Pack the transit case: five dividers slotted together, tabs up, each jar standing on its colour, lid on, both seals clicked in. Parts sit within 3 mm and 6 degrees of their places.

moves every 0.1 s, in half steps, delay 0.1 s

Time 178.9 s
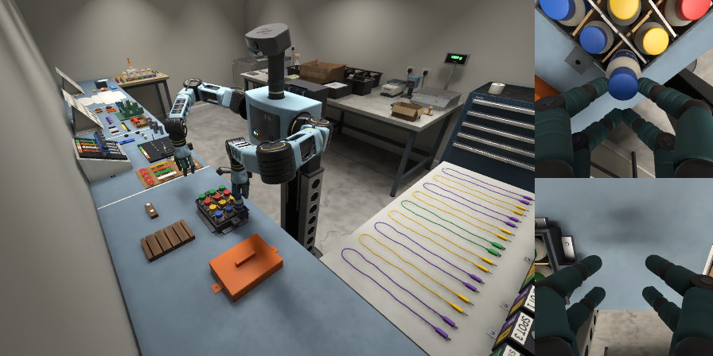C535 R398656492500600500438500579041t519471631i519529631m481528631r481472631e405585567 L467661448500600500512500599023t519519630i519479631m481493631r481504631e501583384

L504552501
L504540499
L504528499e495510503
L502516499e494500505
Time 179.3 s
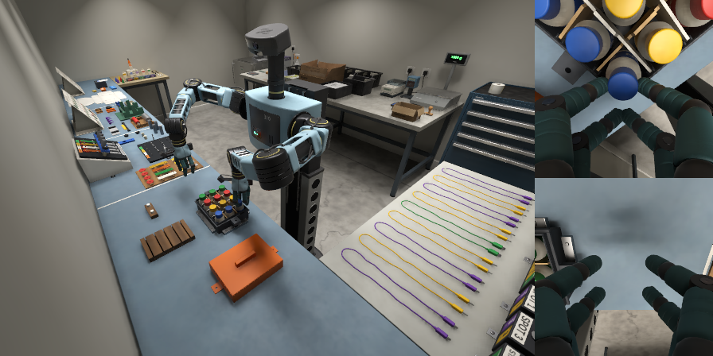C535 R398656492500600500438500579041t519471631i519529631m481528631r481472631e405585567 L467670448500600500512500599023t519519630i519479631m481493631r481504631e499588384

L502508501e498502501
L502502501
hold
hold
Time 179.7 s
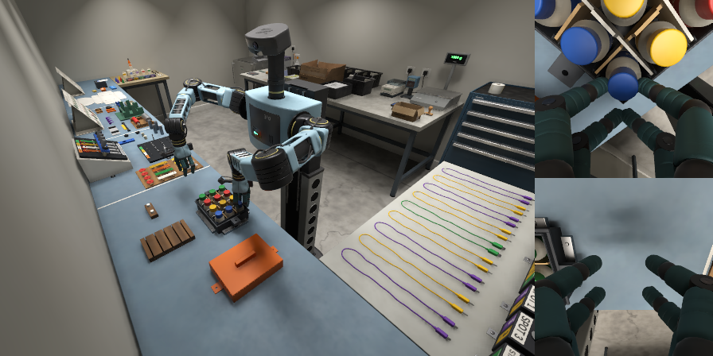C535 R398656492500600500438500579041t519471631i519529631m481528631r481472631e405584567 L467671448500600500512500599023t519519630i519479631m481493631r481504631e499588385

Lt500493498i500513496m500512495r500488494
L502498501t500498499i500504499m500504498r500496498
Lt500501500i500499500m500499500r500501500
L502496501t500503500i500497500m500497500r500503500
L502492499t500505500i500495500m500495500r500505500
L502484499t500508500i500492500m500485500r500518500
L502468499t500505500i500496500
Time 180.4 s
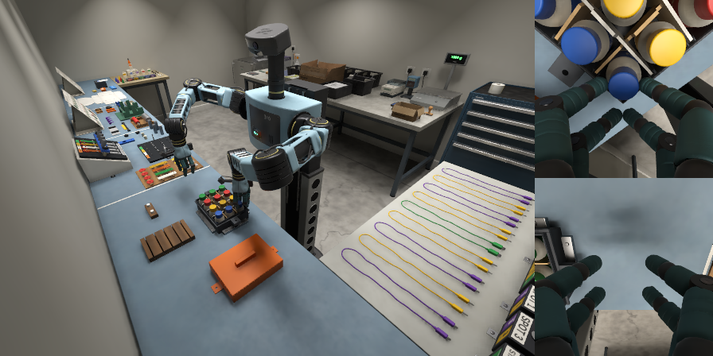C535 R398656492500600500438500579041t519471631i519529631m481528631r481472631e405584567 L467671448500600500512500599030t519522631i519476631m481490631r481507631e499588385

L504452493500498500500t500499500i500501500
L506448473500492500500i500504500
L508454446500484500500
L511470409500472500500
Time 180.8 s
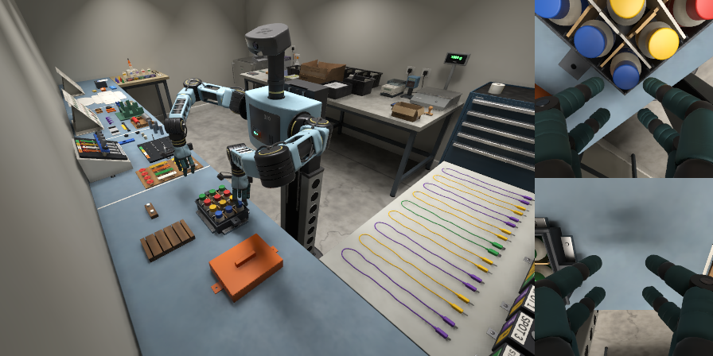C535 R398656492500600500438500579041t519471631i519529631m481528631r481472631e405584567 L467664446500600500509500600034t519525631i519475631m481477631r481524631e504584382

L516482379500460500500
L516492359500450500500e629494456
L519496351500444500500
L519498349498440499500
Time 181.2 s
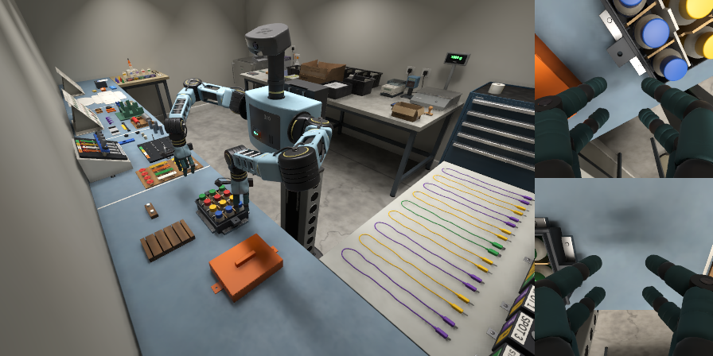C535 R398656492500600500438500579041t519471631i519529631m481528631r481472631e405584567 L468661430500600501492499600032t519524631i519476631m481476631r481524631e518583376

L520500347498438499500
L520502347498440499500
L517506348498444499500
L517514363498454499500
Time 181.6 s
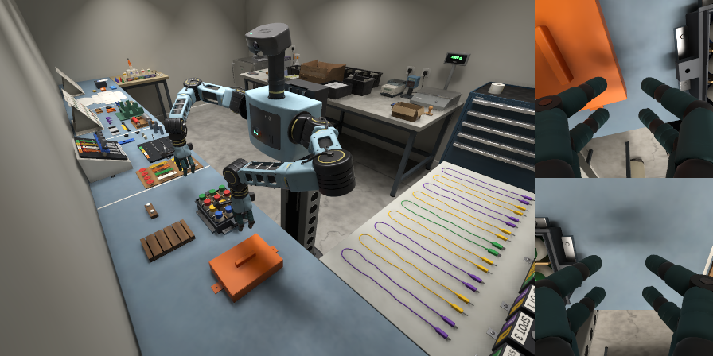C535 R398656492500600500438500579041t519471631i519529631m481528631r481472631e405584567 L471661406499600501459499591032t519524631i519476631m481476631r481524631e538584373

L514524385498464499500
L511536422498476499500
L505542456e498508499
L503534482
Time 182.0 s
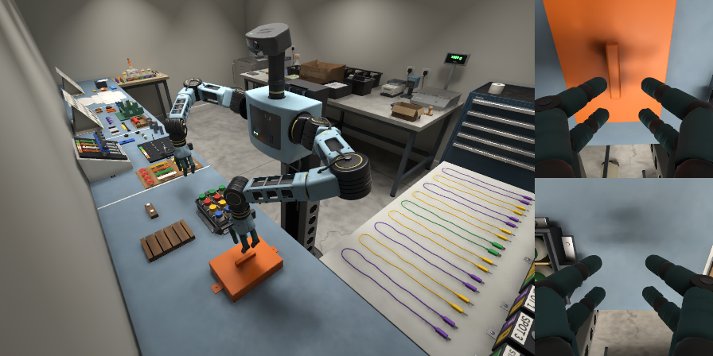C535 R398656492500600500438500579041t519471631i519529631m481528631r481472631e405584567 L473664386499600501440499580032t519524631i519476631m481476631r481524631e546587373

hold
hold
hold
hold
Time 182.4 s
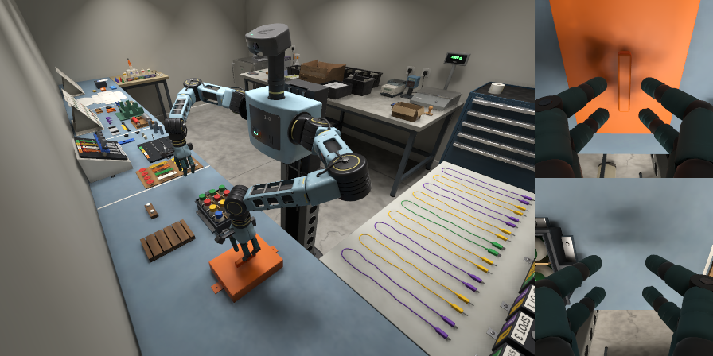C535 R398656492500600500438500579041t519471631i519529631m481528631r481472631e405585567 L474668384500600500438499579032t519524631i519476631m481476631r481524631e545588373

hold
hold
L499500502
hold
hold
L501500502
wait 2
L500526500t500496500i500504500m500505500r500494500
L500548500498500499500
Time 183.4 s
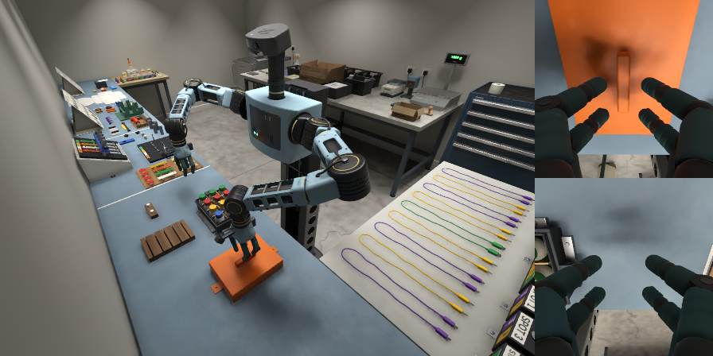C535 R398656492500600500438500579041t519471631i519529631m481528631r481472631e405585567 L473668384500600500438500579032t519524631i519476631m481476631r481524631e545588373

L500556500t500496500i500504500m500505500r500494500
L500542500t500496501i500504501m500505500r500494500
L502524501t500496500i500504500m500505500r500494500
L502512501t500495500i500505500m500505500r500494500
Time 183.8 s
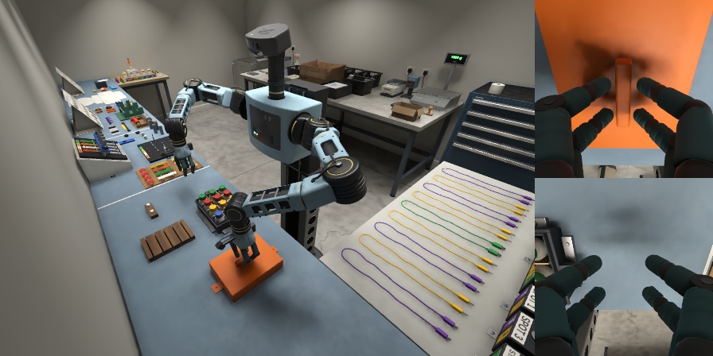C535 R398656492500600500438500579041t519471631i519529631m481528631r481472631e405585567 L473676384500600500438500579021t519518631i519481631m481483631r481516631e542590373

Lt500495500i500505500m500505500r500494500
Lt500495500i500505500m500501500r500499500
Lt500499500i500501500m500502499r500497499
L502498501t500494498i500510496m500512496r500488495
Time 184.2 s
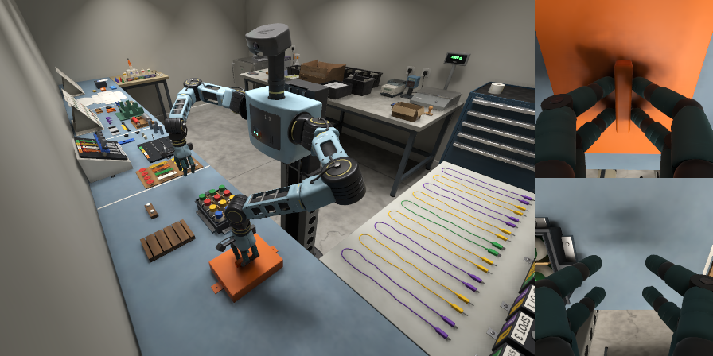C535 R398656492500600500438500579041t519471631i519529631m481528631r481472631e405585567 L473677384500600500438500579013t519514631i519485632m481485632r481514632e542590373

L502482501t500488495i500520491m500521491r500478490
L502460501t500484492i500526487m500527486r500472485
L501424502
L501396504500498500500i500524487
L495386515500494500500r500474486e513464504
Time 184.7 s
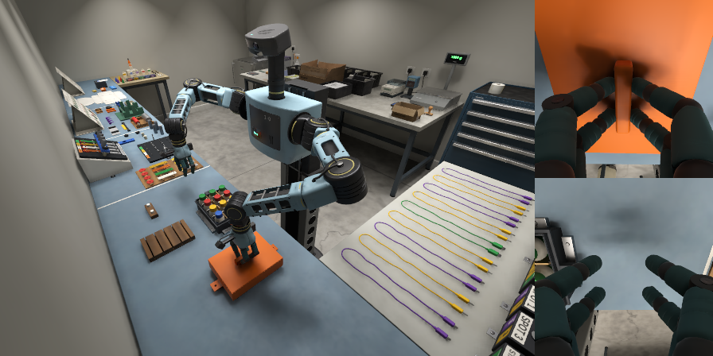C535 R398656492500600500438500578041t519471631i519529631m481528631r481472631e405585567 L473672383500600500438500579010t519512630i519486631m481486631r481512631e544589373

L489394530500488500500e497462503
L475418561500474500500
L462442589501458498500
L451466612501440498500
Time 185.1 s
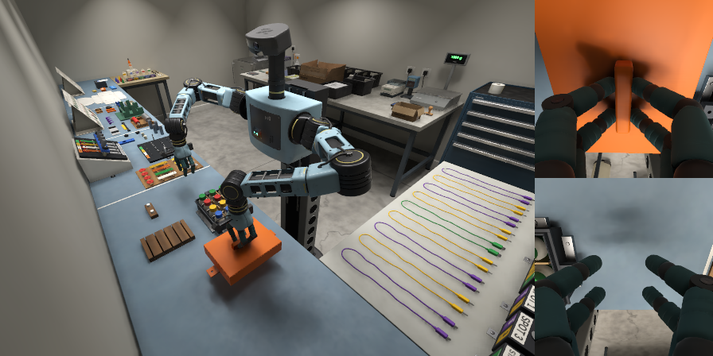C535 R398656492500600500438500579041t519471631i519529631m481528631r481472631e404584567 L472656387500600500434500575010t519513630i519486631m481486631r481512631e545584374

L447482624500426500500
L445494630500416500500e389474514
L448498628499410502500
L449498626501408502500
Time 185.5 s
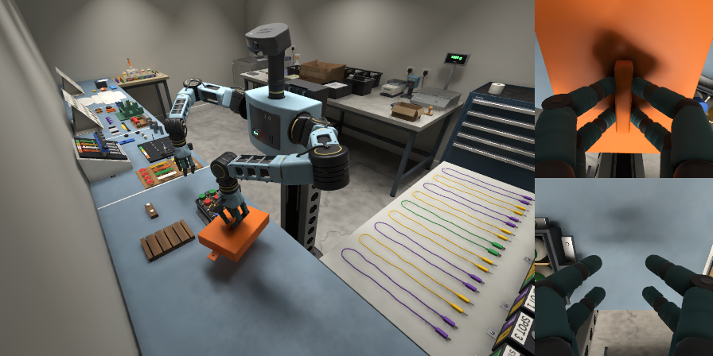C535 R398656492500600500438500579041t519471631i519529631m481528631r481472631e405585567 L462652408501600499408501540010t519513630i519486631m481486631r481512631e525578375

L449498626501408502500
L449498626502408501500
L446498628502408501500
L445500632501412502500e384488571
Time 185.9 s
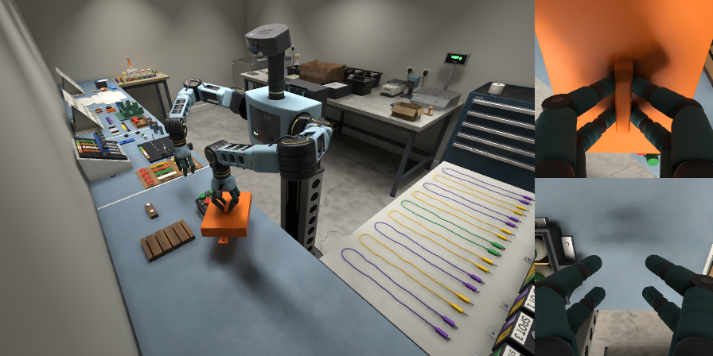C535 R398656492500600500438500579041t519471631i519529631m481528631r481472631e405585567 L454652426500600499400500496010t519513630i519486631m481486631r481512631e511577380

L445502632501418502500
L450512621499430502500
L458522602501446502500
L472532569501464502500
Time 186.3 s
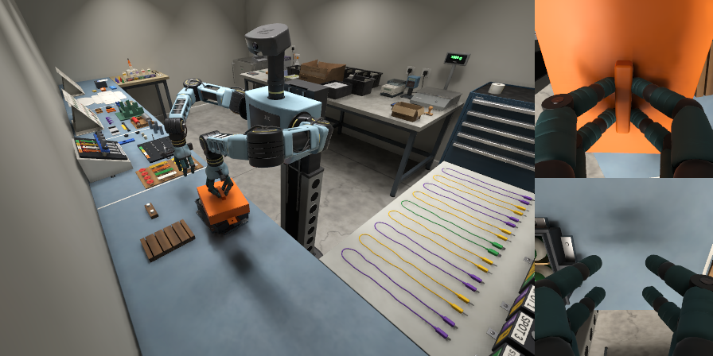C535 R398656492500600500438500579041t519471631i519529631m481528631r481472631e405585567 L444653449501600499414500448010t519513630i519486631m481486631r481512631e490576395

L484536539501480502500
L495528515
L501516504
hold
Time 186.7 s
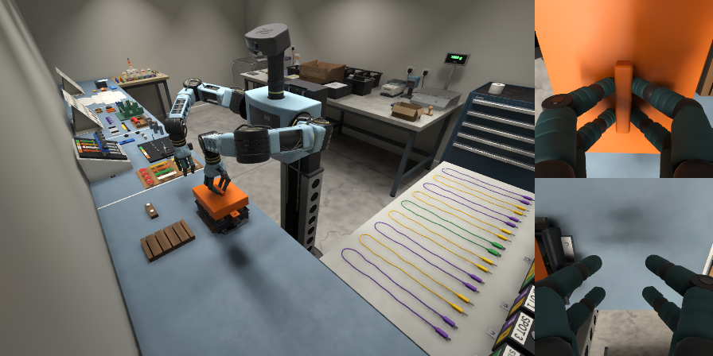C535 R398656492500600500438500579041t519471631i519529631m481528631r481472631e404585567 L441658456500600499421500438010t519513630i519486631m481486631r481512631e486578399

hold
hold
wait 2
L503498497
hold
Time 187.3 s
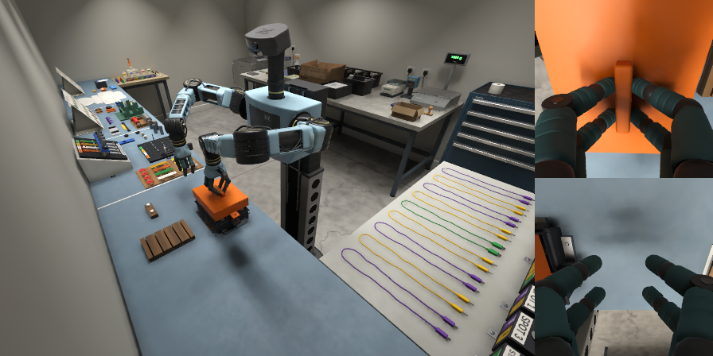C535 R398656492500600500438500579041t519471631i519529631m481528631r481472631e405585567 L441658456500600500421500438010t519513630i519486631m481486631r481512631e485578399

hold
hold
L502500501502498501500
L499504502502496499500
L499512502
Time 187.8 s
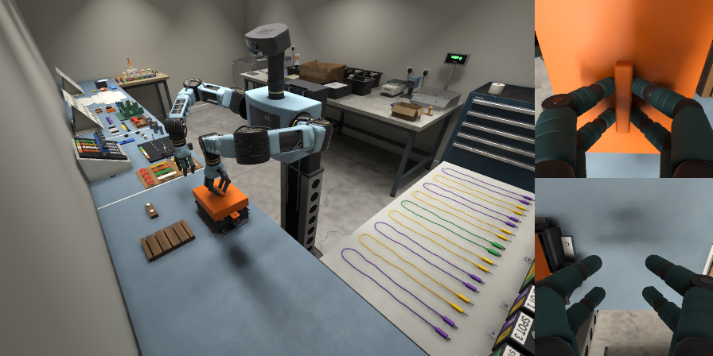C535 R398656492500600500438500579041t519471631i519529631m481528631r481472631e405585567 L441659456500600500421500438010t519513630i519486631m481486631r481512631e486579398

L501520502
L504526501
L504528501
L502522499
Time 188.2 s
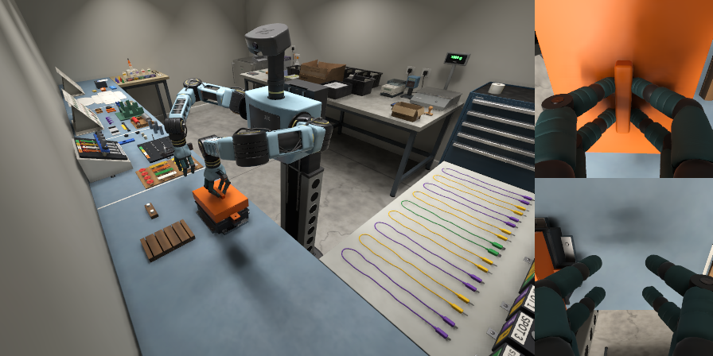C535 R398656492500600500438500579041t519471631i519529631m481528631r481472631e405585567 L441662456501600501422501437010t519513630i519486631m481486631r481512631e485581399

L502516499
hold
hold
hold
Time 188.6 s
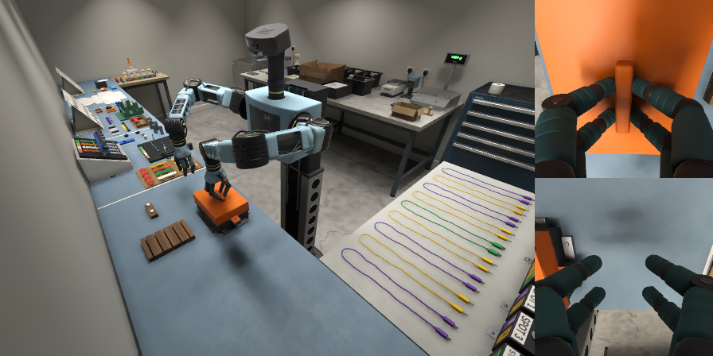C535 R398656492500600500438500578041t519471631i519529631m481528631r481472631e405585567 L441665456501600501422501437010t519513630i519487631m481486631r481512631e484582399

hold
R488496484t500502500i500497500m500497500r500502500 Lt500493497i500513495m500514494r500486494
R471494466t500505499i500491498m500492498r500508498 Lt500501500i500501500m500501500r500501500
R446494437t500502500i500497500m500497500r500503500 L502498501t500502500i500498500m500498500r500502500
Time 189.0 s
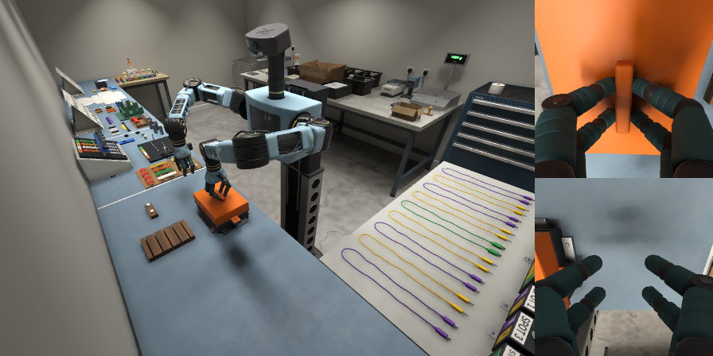C535 R397656491500600500438500579038t519473631i519527631m481526631r481473631e404584566 L441665456500600501422501437011t519514630i519486631m481486631r481513631e484582399

R427494417t500506499i500492498m500492498r500508498 Lt500503500i500496500m500496500r500504500
R411496401t500499501i500503501m500503501r500498501 L502492501t500508500i500491500m500491500r500510500
R405498393r500497501e472492380 L502484501t500508500r500509499
R405506393e479498372 L502462499500502500500t500505501i500495500m500495500r500506500
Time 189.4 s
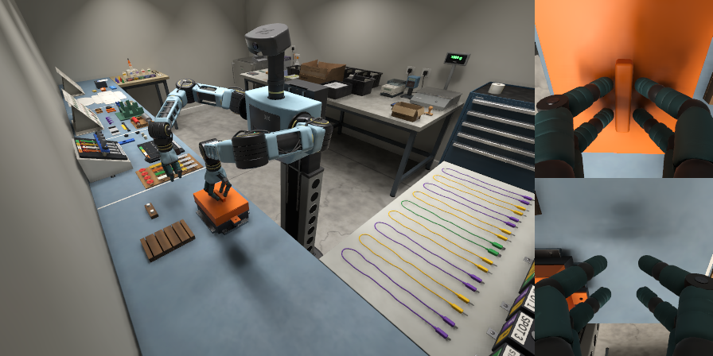C535 R383655476501600501438500579033t519475631i519524631m481524630r481476630e398582549 L441664456501600501422501437027t519521631i519479631m481478632r481521632e484581399

R412514398 L505442497500506500500
R426536413 L512432489500514500500
R441556432 L522436475500524500500
R462580455 L542452446500540500500r500499500
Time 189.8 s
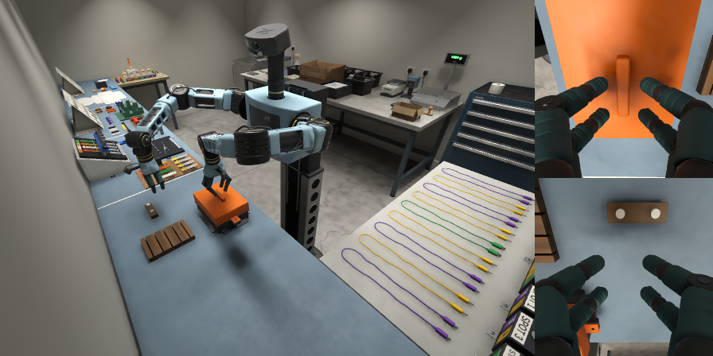C535 R370660461501600501438500579036t519474631i519526631m481526631r481475631e397585530 L442655454501600501419501442030t519523632i519477631m481477631r481524632e487577397

R477594472 L561470416500556500500
R491590487 L577486392500572500500
R497574495 L587494380500584500500
R501546498 L590498377500594500500e632506425
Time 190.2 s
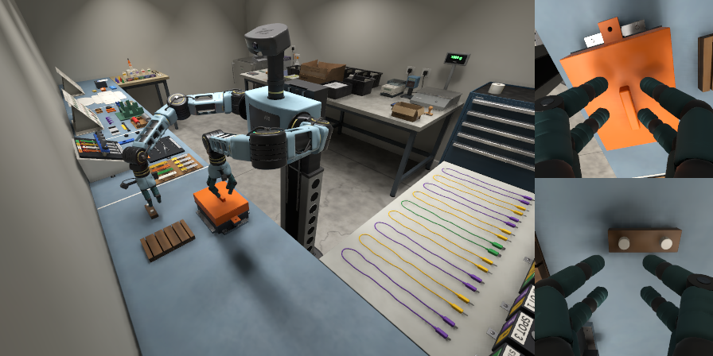C535 R367674458501600501438500579036t519474631i519526631m481526631r481474631e397592523 L452651439500600501404500474030t519523632i519477631m481477631r481523632e502576385

R502522501 L590500379498598499500
L590500379498600499500
L588500378498600499500
L590500377499598498500
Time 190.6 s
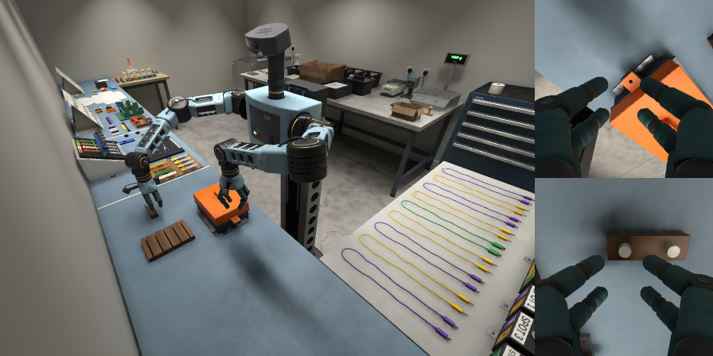C535 R367677458500600500438500578036t519474631i519526631m481526631r481474631e397594522 L466650420499600501404499527030t519523632i519477631m481477631r481523632e526578375

L591502373499594498500
L593502374499584498500
L588502378500572500500
L575500398500552500500
